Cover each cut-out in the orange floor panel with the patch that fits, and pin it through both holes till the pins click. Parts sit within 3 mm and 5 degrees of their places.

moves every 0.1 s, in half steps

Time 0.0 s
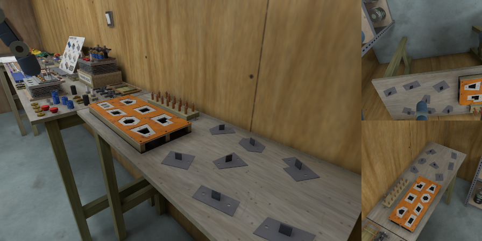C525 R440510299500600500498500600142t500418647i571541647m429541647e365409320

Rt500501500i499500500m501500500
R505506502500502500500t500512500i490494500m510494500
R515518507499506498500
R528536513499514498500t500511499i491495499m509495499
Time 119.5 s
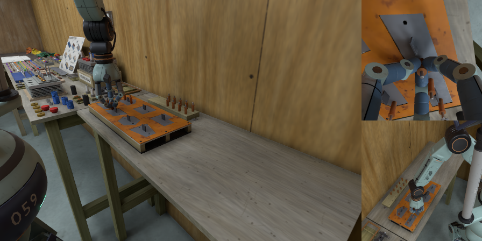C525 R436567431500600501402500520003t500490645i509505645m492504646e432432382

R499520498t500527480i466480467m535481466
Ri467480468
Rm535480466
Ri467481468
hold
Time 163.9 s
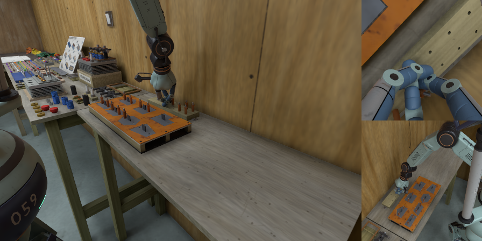C525 R483572450499592539550466580013t500508641i482509639m496484644e458445379

Rt500487504i521494507m500518504
Rm500518505
Ri520495508m500518505
hold
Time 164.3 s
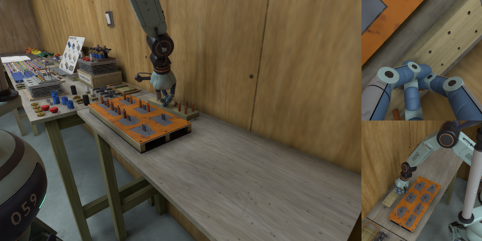C525 R483572450499592539550466580010t500505640i484507637m495485644e458445379

hold
hold
hold
hold
Rm500518505
hold
hold
Rt500492504
hold
hold
hold
Ri518497509
hold
hold
hold
hold
Rt500491505
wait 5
R503502501t500492504
R503494501m500517505
R503486501i518498508
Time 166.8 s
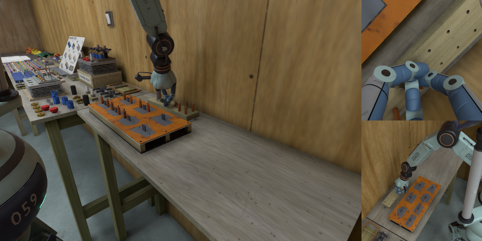C525 R483571450499592539550466580002t500500642i488507640m490490647e457445379

R501476502497498499500m502514504
R498466501493498498500i512500506m503509502
R503462497487496499500t500493501i512502505m501508501
R511464489480494499500t500488501i516505504m496510500
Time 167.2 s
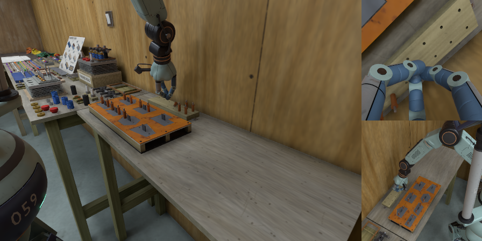C525 R484564450499594533548472583002t500495643i497509644m488497650e455441377

R523472476476494498500t500483501i519506503m492511500
R532480466474494499500i515503501m493510499
R538488460473494497500t500492501i510501501m496507499
R538494458473492497500
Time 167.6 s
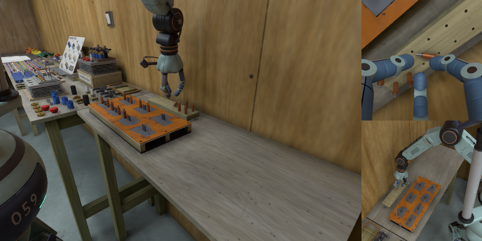C525 R491560442499599514543488589023t500480644i514512646m482508648e456441376

R536500461476492498500t500500501i503499500m500502499
R532506465480494499500t500500501
R522506474486496497500i501499500
R511504485490498497500t500500501
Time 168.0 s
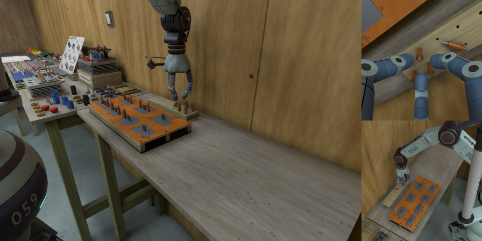C525 R497561434500600501539499592024t500480646i516511646m482510648e458444377

R504504494
Rt500501501i500499500m501500499
hold
hold
R499510503
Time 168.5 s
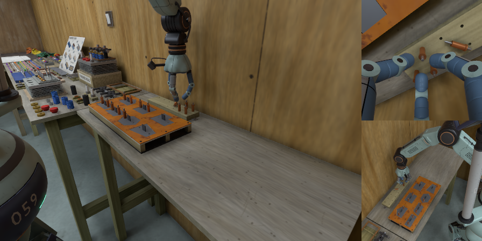C525 R497561434500600500539500592023t500481647i517510646m483509647e459444377

R499522503
R501534502
R501536502t500505500i496497500m504498500
R500532500
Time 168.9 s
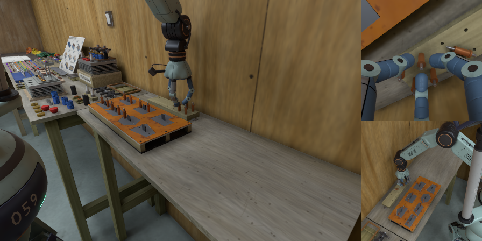C525 R497567434500600500539500592022t500481647i516510646m483509647e460448379

R500522500t500505500m505498500
R499512498t500505500i496497500m505497500
Rt500505500i496498500m505497500
Rt500505500i496498500m505497500
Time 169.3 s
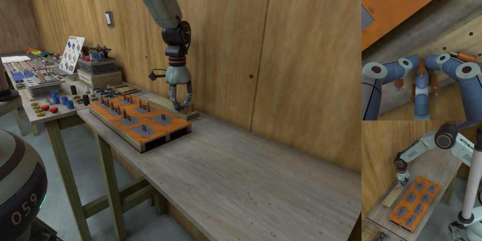C525 R497571434500600500539500592010t500487647i512507647m489507647e461450380

Rt500501500i495497500m500499500
Rt500502499i498499499m503498498
Rt500511494i487492492m515491491
Rt500519489i479488484m524486483
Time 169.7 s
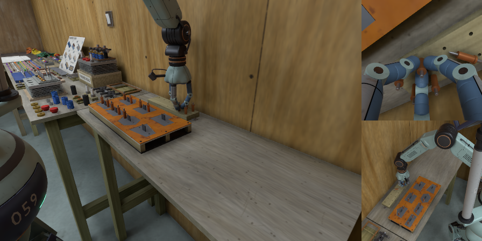C525 R497571434500600500539500592006t500489647i509505647m490506647e461450380

Rt500520488i478487483m524486482
Ri478488484m523486483
R503500501t500518489
Ri478489484
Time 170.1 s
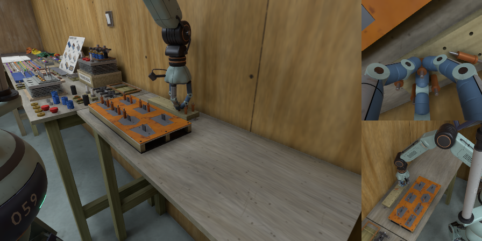C525 R497571434500600500539500592004t500491646i509504646m492506646e461450380

hold
hold
R500484500
R497466499
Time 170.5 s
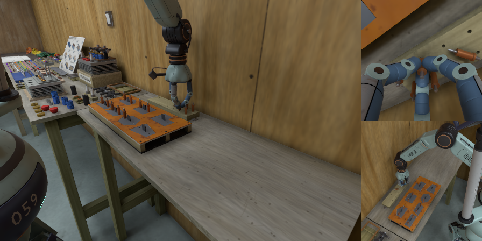C525 R497568434500600500539500592004t500491646i509504646m492506646e461449380

R490448491500504500500
R480440482500508500500
R456450463500520500500
R434466444501534502500
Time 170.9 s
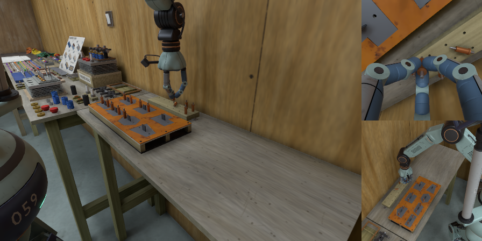C525 R490557428501600501550499587004t500491646i509504646m492506646e456439374

R421480432499548503500
R420490430499556503500t500520487i475488481m524483480
R420500430498560501500t500522486i472486478m527482477
R420508430500560500500t500525484i470485475m529480474
